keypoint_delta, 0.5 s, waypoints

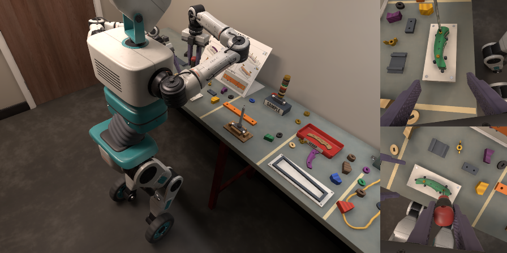R 51 686 1172, 0 100 0, 84 0 -54, 33. L -57 819 1272, 44 82 -36, -63 0 -78, 90. Base. Camera 889, 3 70 72, 100 -5 0

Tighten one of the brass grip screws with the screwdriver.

R500502502546500491454500509 L500500500 B500500500
